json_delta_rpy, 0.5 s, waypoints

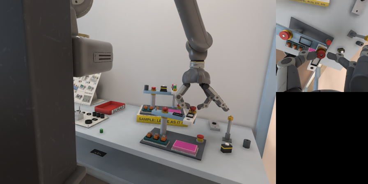R 427 -368 163, 1 -3 -100, 16 -99 3, 29, tips 0 -28 157, 30 124 157, 0 25 161, -30 124 157. Base. Camera -338 -290 385, 95 22 -21, 23 -97 4

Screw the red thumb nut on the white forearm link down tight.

{"arm": {"position": {"x": 2.3, "y": 1.2, "z": -0.4}, "rotation": {"roll": 0.2, "pitch": 0.2, "yaw": 62.9}, "thumb": {"thumb_x": 0.0, "thumb_y": 0.4, "thumb_z": 0.1}, "index": {"index_x": 0.0, "index_y": 0.3, "index_z": -0.4}, "middle": {"middle_x": 0.0, "middle_y": -0.4, "middle_z": -0.1}, "ring": {"ring_x": 0.0, "ring_y": -0.6, "ring_z": 0.3}}}
